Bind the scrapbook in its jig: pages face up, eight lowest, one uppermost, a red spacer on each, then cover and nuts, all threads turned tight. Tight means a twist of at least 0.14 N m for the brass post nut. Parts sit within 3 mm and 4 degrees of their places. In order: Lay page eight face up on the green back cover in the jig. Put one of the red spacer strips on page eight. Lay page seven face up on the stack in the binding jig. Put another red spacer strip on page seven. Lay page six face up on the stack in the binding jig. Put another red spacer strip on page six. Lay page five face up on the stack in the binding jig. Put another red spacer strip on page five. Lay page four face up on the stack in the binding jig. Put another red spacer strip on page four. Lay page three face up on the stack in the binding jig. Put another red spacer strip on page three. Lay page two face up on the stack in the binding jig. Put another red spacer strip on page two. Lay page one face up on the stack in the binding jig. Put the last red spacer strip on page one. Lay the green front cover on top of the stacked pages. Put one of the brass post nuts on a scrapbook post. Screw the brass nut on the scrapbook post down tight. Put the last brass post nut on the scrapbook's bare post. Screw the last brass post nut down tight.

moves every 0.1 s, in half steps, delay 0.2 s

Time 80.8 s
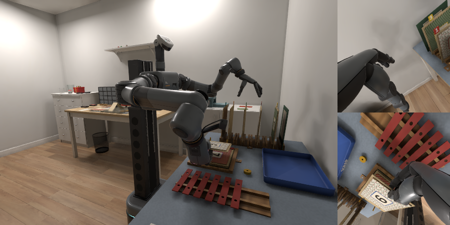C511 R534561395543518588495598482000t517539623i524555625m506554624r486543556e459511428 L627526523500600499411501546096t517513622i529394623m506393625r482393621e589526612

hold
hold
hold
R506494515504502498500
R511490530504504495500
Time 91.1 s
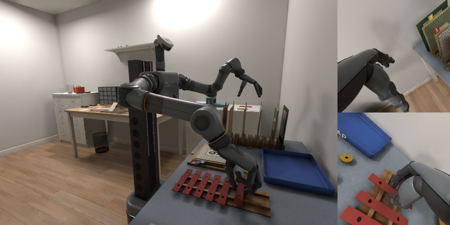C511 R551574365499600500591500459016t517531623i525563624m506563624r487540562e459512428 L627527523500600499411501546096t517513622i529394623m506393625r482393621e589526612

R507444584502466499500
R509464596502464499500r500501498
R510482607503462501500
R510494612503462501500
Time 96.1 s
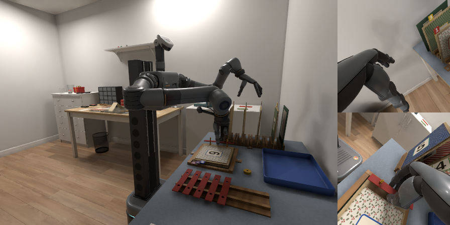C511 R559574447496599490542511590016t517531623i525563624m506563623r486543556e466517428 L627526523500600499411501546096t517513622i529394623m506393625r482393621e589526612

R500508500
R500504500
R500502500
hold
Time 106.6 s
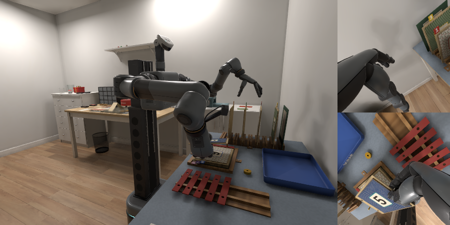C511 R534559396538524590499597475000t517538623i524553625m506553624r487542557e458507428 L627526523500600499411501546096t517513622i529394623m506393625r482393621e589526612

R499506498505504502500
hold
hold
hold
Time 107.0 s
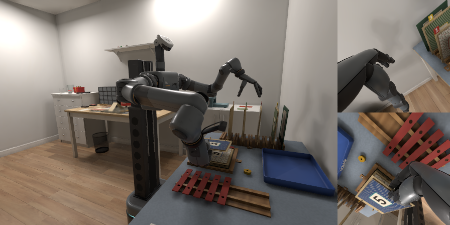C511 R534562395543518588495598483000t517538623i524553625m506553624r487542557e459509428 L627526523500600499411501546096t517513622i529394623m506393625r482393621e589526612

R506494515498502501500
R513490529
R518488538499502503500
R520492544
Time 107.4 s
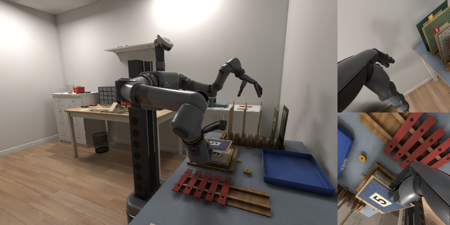C511 R535561398544519588494598482000t517538623i524553625m506553624r487542557e457507428 L627526523500600499411501546096t517513622i529394623m506393625r482393621e589526612

R521498541t505524489r500501499
R514504531
R510506520
R506506511
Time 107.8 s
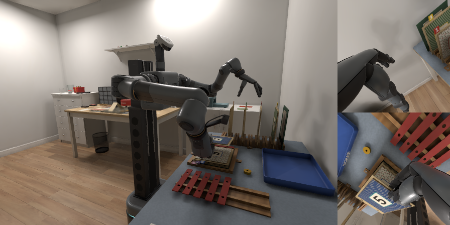C511 R539560406544519588493598482000t517538623i524554625m506553624r486543556e454505428 L627526523500600499411501546096t517513622i529394623m506393625r482393621e589526612

hold
hold
hold
R499504503
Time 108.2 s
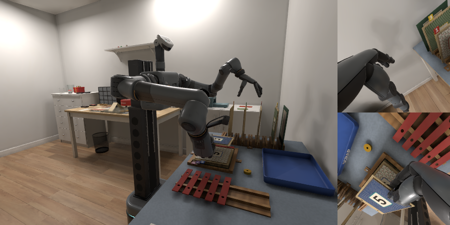C511 R540561408544519588493598482000t517538623i524554625m506553624r486543556e453505429 L627526523500600499411501546096t517513622i529394623m506393625r482393621e589526612

R499508503
R499512503
R500514500497500499500
R500516500
R499518503498500501500
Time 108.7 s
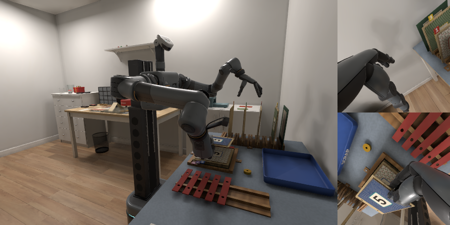C511 R540563408544519588493598482000t517538623i524554625m506553624r486543556e453506429 L627526523500600499411501546096t517513622i529394623m506393625r482393621e589526612

R499518503495500503500
R501518502493500504500
R501514502495500503500
R502510504496500502500
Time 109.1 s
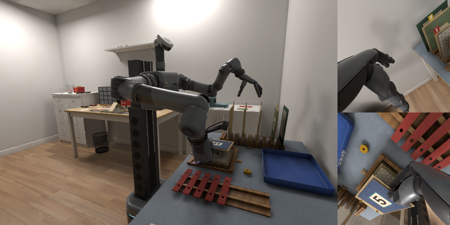C511 R540566408544522587492598479000t517538623i524554625m506553624r486543556e453506429 L627526523500600499411501546096t517513622i529394623m506393625r482393621e589526612

hold
R502500504498500501500
hold
hold
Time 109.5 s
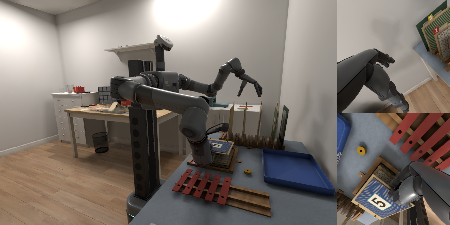C511 R540569408543525587491597477000t517538623i524554625m506554624r486543556e453507429 L627526523500600499411501546096t517513622i529394623m506393625r482393621e589526612

R503498505490500503500t502512496i499492497m500495498
R504496507481500507500t500499500i500499500m500499500
R504494512474500511500i500501500m500501500
R506496512470500516500i500499500m500500499
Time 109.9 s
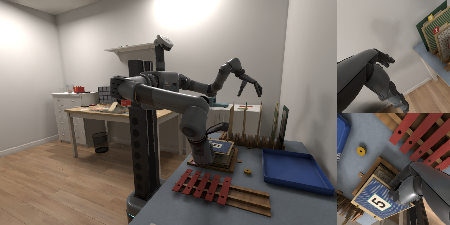C511 R540569408543530585489595471000t517538623i524554625m506554625r486543556e452504429 L627526523500600500411501546096t517513622i529394623m506393625r482393621e589526612

R506500512466500517500i500500499m500500499
R505504509464500517500
R501504506465500516500t500494500i501510500m500506499r500499502
R498502501465500516500t500495500i501507499m500504499r500498504
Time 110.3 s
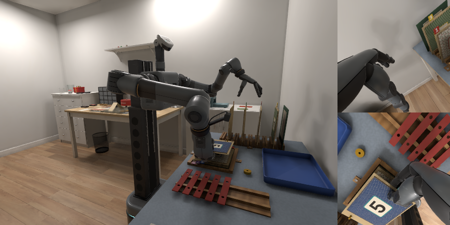C511 R540570409538553576479585451004t517536623i524556626m506557625r486543556e450499430 L627526523500600499411501546096t517513622i529394623m506393625r482393621e589526612

R498500492467500515500t500489500i501510499m500509499r500498506
R494500483469500514500i501507499m500508500r500498506
R489498474471500513500t500495500i500505500r500499505
R488492468471496513500r500500504
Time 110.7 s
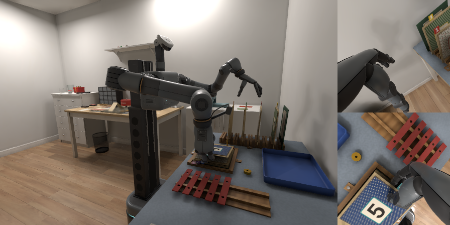C511 R540571409532572562471570434016t517531623i525564625m506562624r487541560e450497430 L627526524500600499411501546096t517513622i529394623m506393625r482393621e589526612

R492486468475488508500r500500503
R497486468479480502500t500500501
R501486468481472498500
R504486469485466497500
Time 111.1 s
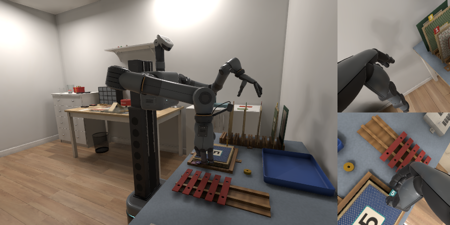C511 R538569401522586546470550419027t517525623i525569625m506568624r487540566e450496430 L627526523500600499411501546096t517513622i529394623m506393625r482393621e589526612

R506488468487464496500
R505494470487464496500
R506498472487464496500
R507502474487464496500
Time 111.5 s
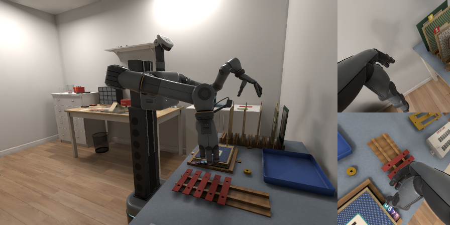C511 R538567394513591540493541409027t517525624i525569625m506568624r487540566e449496430 L627526523500600499411501546096t517513622i529394623m506393625r482393621e589526612

R507504474487464496500e496494502
R504504473488464495500
R506502472487464493500
R504506473486466494500
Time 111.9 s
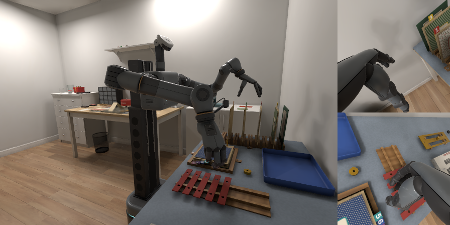C511 R539568388505594533520531407027t517525624i525569625m506568624r487540566e449495430 L627526523500600499411501546096t517513622i529394623m506393625r482393621e589526612

R504504473486466494500
R504504473487464496500
R506504472487464496500
R504504473487464496500
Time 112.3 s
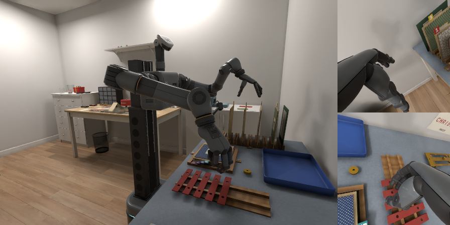C511 R540568382502597525542522412027t517525624i525569625m506568624r487540566e448496430 L627526523500600499411501546096t517513622i529394623m506393625r482393621e589526612

R505504475487464496500
R505504475487464496500
R504504473486464494500
R504504473486464494500
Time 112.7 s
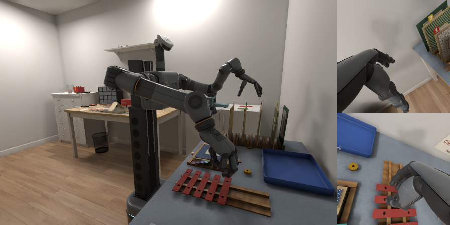C511 R541570375498599514567512427027t517525624i525569625m506568624r487540566e449498430 L627526523500600499411501546096t517513622i529394623m506393625r482393621e589526612

R505504475487466496500
R504504478489468497500
R502504483492476497500
R501502488494484497500
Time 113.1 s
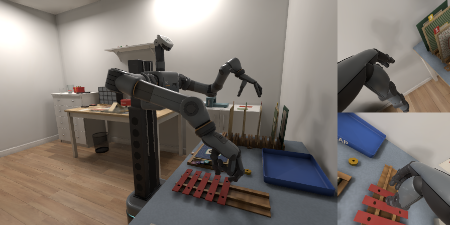C511 R542571369499600504584503446027t517525624i525569625m506568624r487540566e450500429 L627526523500600499411501546096t517513622i529394623m506393625r482393621e589526612

hold
R499498498498498501500
hold
R500500500500500500500
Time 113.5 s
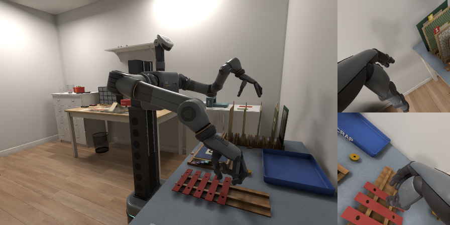C511 R542571367501600500589499455027t517525624i525569625m506568624r487540566e451501429 L627526523500600499411501546096t517513622i529394623m506393625r482393621e589526612

hold
R500502500
R499510498
R499522498
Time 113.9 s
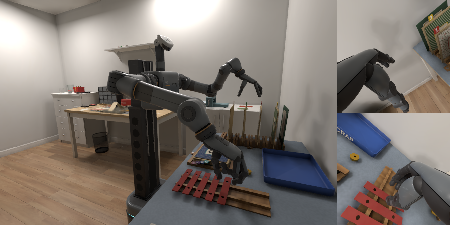C511 R542571367500600500589500455027t517525624i525569625m506568624r487540566e451501429 L627526523500600499411501546096t517513622i529394623m506393625r482393621e589526612

R501524497
R502520499
R502516499
R500516500
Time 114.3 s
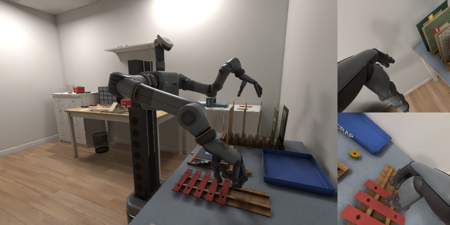C511 R542575366500600500589500455027t517525624i525569625m506568624r487540566e452504429 L627526523500600499411501546096t517513622i529394623m506393625r482393621e589526612

R502512499
R505508497
R510504497
R510502497
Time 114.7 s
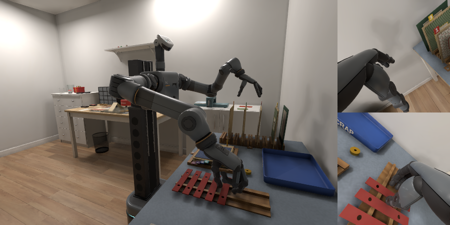C511 R542578366500600500589500455027t517525624i525569625m506568624r487540566e453506429 L627526523500600499411501546096t517513622i529394623m506393625r482393621e589526612

R504500498
R498500501
R495500503
R495502503
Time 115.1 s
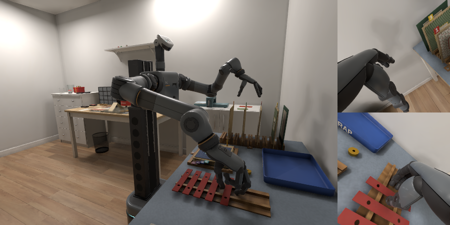C511 R544579366500600500589500455027t517525624i525569625m506568624r487540566e454507429 L627526523500600499411501546096t517513622i529394623m506393625r482393621e589526612

R496506502
R500510500
R500508500
hold
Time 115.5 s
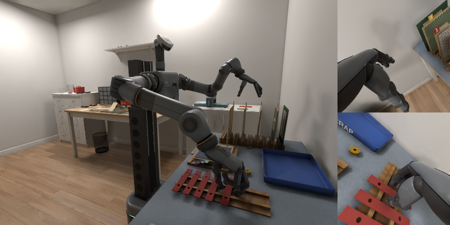C511 R543579366500600500589500455027t517525624i525569625m506568624r487540566e453506429 L627526523500600499411501546096t517513622i529394623m506393625r482393621e589526612

hold
Rt500503500i500498500m500498500
Rt500506500i500495500m500496500
Rm500496500
Rt500506500i500495500m500495500
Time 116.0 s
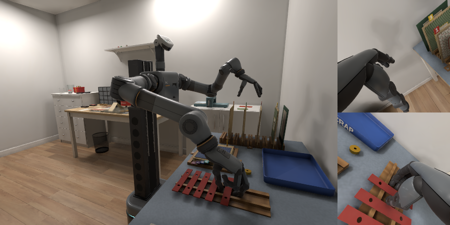C511 R543580366500600500589500455025t517526624i525568625m506567624r487540566e453507429 L627526523500600499411501546096t517513622i529394623m506393625r482393621e589526612

Rt500506500i500495500m500495500
Rt500502499i500499500m500500499
Rt501507498i500498499m500499499r500500499
Rt501512496i500496498m500497498r500500497
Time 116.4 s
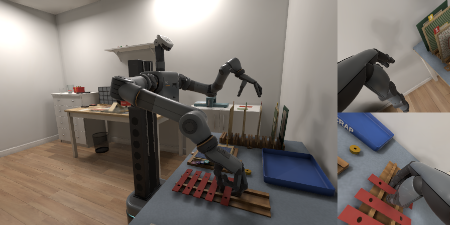C511 R543580366500600500589500455017t517530625i525563625m506563625r487540566e453507429 L627526523500600499411501546096t517513622i529394623m506393625r482393621e589526612

R500498500t501514496i500494498m500494498
R501486502500498500500r500500497
R503468510500494500500i499493498r500500497
R505450527500488500500m500494498r500500497
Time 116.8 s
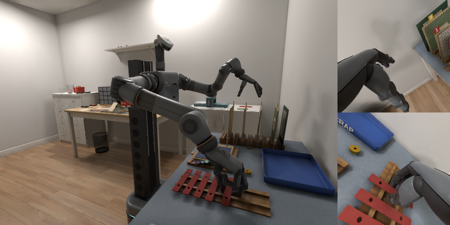C511 R543580366500600500589500455016t517532623i525564625m506564624r487540564e453506429 L627526523500600499411501546096t517513622i529394623m506393625r482393621e589526612

R508438546500480500500r500500497
R510440567500472500500e481452507
R515446582500466500500r500501497
R517462595501462502500
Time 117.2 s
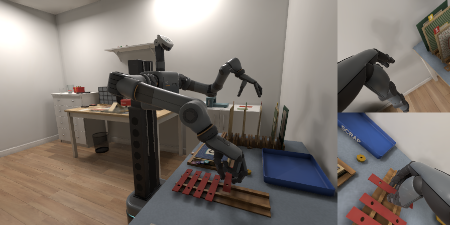C511 R544569373500600500594500466016t516532624i525564624m506564624r487540560e449498430 L627526523500600499411501546096t517513622i529394623m506393625r482393621e589526612

R519480603503462501500
R520494609502462499500t502513496r500501499
R521498611502460499500
R520498604502460499500
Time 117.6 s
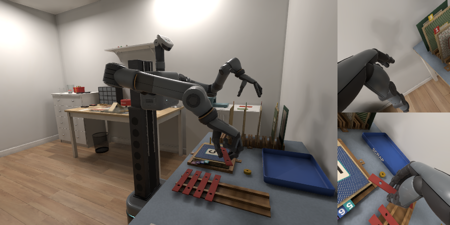C511 R548562394500600500600500492016t516532624i525564624m506564624r487541558e446492432 L627526523500600499411501546096t517513622i529394623m506393625r482393621e589526612

R520498600502460499500
R516500593503462501500
R515500587501462502500
R515500580500462500500
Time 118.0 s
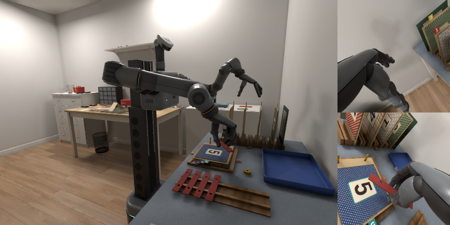C511 R553562416500600500598500522016t517532623i525564624m506564624r487542557e447493431 L627526523500600499411501546096t517513622i529394623m506393625r482393621e589526612

R515500578502460499500
R513498570502462499500e520520492
R512498563502462499500e525520492
R511500555500462500500
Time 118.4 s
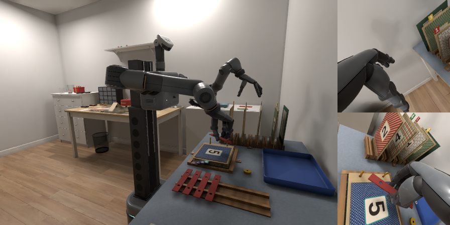C511 R556562433500600500588500548016t517532623i525564624m506564624r487542557e451498430 L627526523500600499411501546096t517513622i529394623m506393625r482393621e589526612

R509502547500462500500
R508500541500462500500
R507502539500462500500
R507504535502464499500
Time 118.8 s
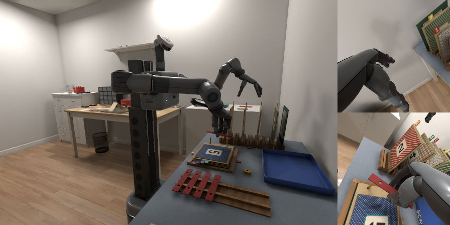C511 R558562443500600500573500568016t517532623i525564624m506564624r487542557e455502428 L627526523500600499411501546096t517513622i529394623m506393625r482393621e589526612

R506508529503466501500
R505508518501474502500
R503506510500484500500
R500502504500492500500
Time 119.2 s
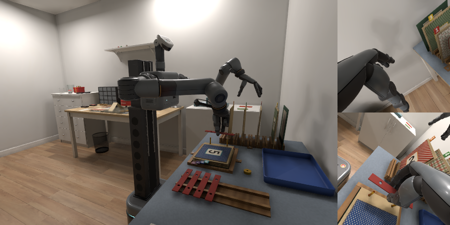C511 R560563450500600501552499586016t517532623i525564624m506564624r487542557e462508427 L627526523500600499411501546096t517513622i529394623m506393625r482393621e589526612

hold
R500500500
hold
hold
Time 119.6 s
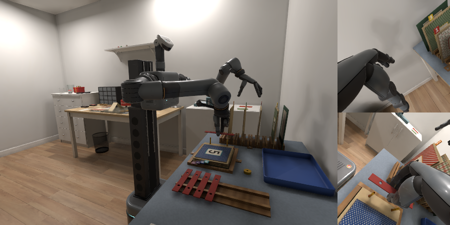C511 R560564452500600501545500589016t517532623i525564624m506564624r487542557e465510427 L627526523500600499411501546096t517513622i529394623m506393625r482393621e589526612

R499502498
R497504495
R496504493497500499500
R498504492
R498506492498500501500
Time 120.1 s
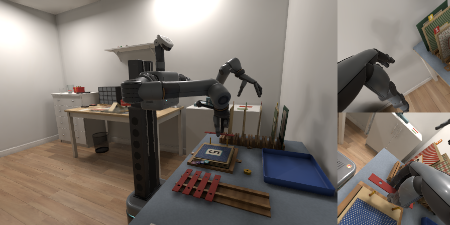C511 R560565451500600500545500589016t517532623i525564624m506564624r487542557e464510427 L627526523500600499411501546096t517513622i529394623m506393625r482393621e589526612

R498506492
R496506493
R496506493
R495506491498500501500
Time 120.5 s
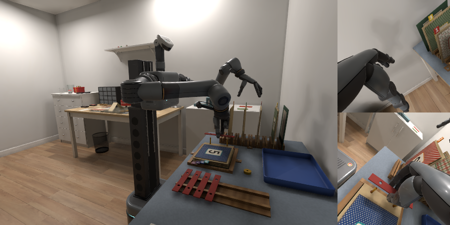C511 R559566449499600499545501589016t517532623i525564624m506564624r487542557e464510427 L627526523500600499411501546096t517513622i529394623m506393625r482393621e589526612

R498506492
R499506494498500501500
R498508496496500502500
R497510499495500503500
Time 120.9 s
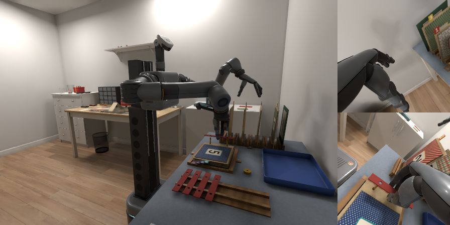C511 R559567447499600498545502589016t517532623i525564624m506564624r487542557e464511427 L627526523500600499411501546096t517513622i529394623m506393625r482393621e589526612

R500510500495500503500
R501510502495500503500
R501510502495500503500
R501510502495500503500
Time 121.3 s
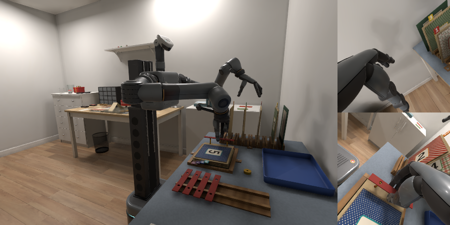C511 R559570447497600494545506589016t517532623i525564624m506564624r487542557e465511427 L627526523500600499411501546096t517513622i529394623m506393625r482393621e589526612

R500510500495500503500
R500510500494500501500
R499508503494500501500
R500508500495500503500
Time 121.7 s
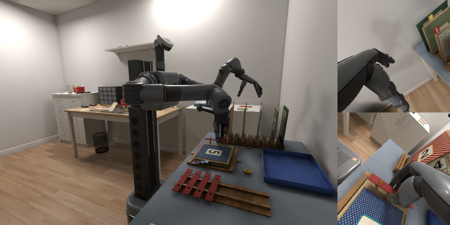C511 R559572447495599491545510589016t517532623i525564624m506564624r487542557e466512427 L627526523500600499411501546096t517513622i529394623m506393625r482393621e589526612

R500508500495500503500
R500508500t502512497m500493498r500501499
R498506501496500502500
R500504500
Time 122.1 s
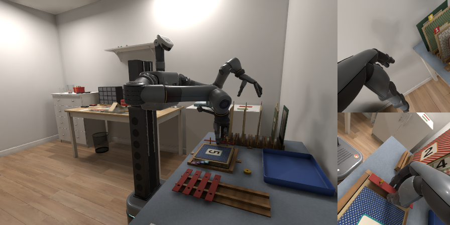C511 R559573447493599487544515588016t517532623i525564624m506564624r487542557e466512427 L627526523500600499411501546096t517513622i529394623m506393625r482393621e589526612

hold
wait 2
Rt501506499i500496499m500497499
Rt499500500i500499500m500499500
Rt500499500i500501500m500501500
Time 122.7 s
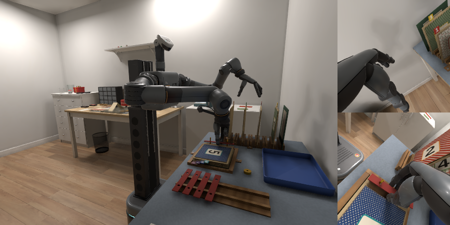C511 R559574447493599486544516588016t517532624i525564624m506564624r486543556e467513427 L627526523500600499411501546096t517513622i529394623m506393625r482393621e589526612

Rt500499500i500502500m500502500
Rt500498500i500502500m500502500
Rt500497500i500503500m500503500
Rt500495500i500504500m500504500r500499504
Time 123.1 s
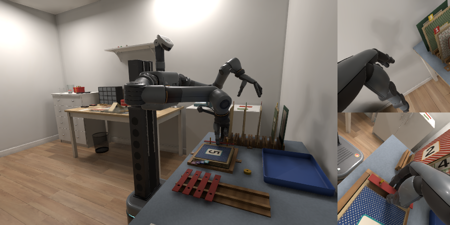C511 R559574447493599486544516588019t517530624i525565625m506565625r486543556e467513427 L627526523500600499411501546096t517513622i529394623m506393625r482393621e589526612

Ri500503500r500497506
Ri500501500m500501500r500497507
Ri500499500r500499505
Ri500499500r500500504
